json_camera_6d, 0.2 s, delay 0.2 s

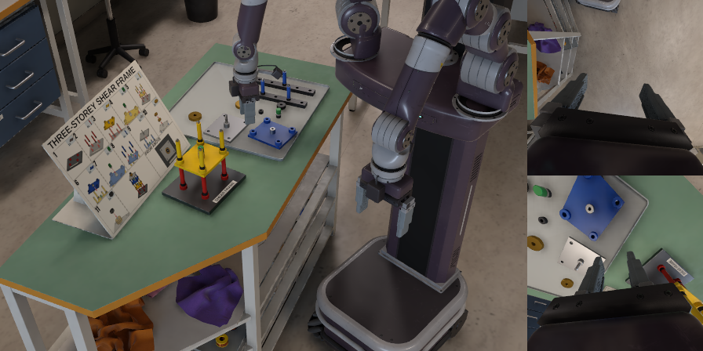R -46 -174 1947, 2 77 64, 28 61 -74, 42. L 248 88 1428, 2 76 65, 71 44 -55, 94. Base. Camera 2031, -2 -76 -65
{"right": {"position": [-0.046, -0.174, 1.947], "rotation": [0.959, -0.196, 0.205, 0.283, 0.613, -0.737], "gripper": 0.042}, "left": {"position": [0.248, 0.088, 1.428], "rotation": [0.704, -0.472, 0.530, 0.710, 0.445, -0.546], "gripper": 0.094}, "base": [0.000, 0.000, 0.000]}

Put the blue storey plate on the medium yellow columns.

{"right": {"position": [0.011, -0.165, 2.018], "rotation": [0.866, -0.336, 0.369, 0.499, 0.559, -0.662], "gripper": 0.042}, "left": {"position": [0.248, 0.088, 1.428], "rotation": [0.704, -0.471, 0.531, 0.710, 0.445, -0.546], "gripper": 0.094}, "base": [0.000, 0.000, 0.000]}
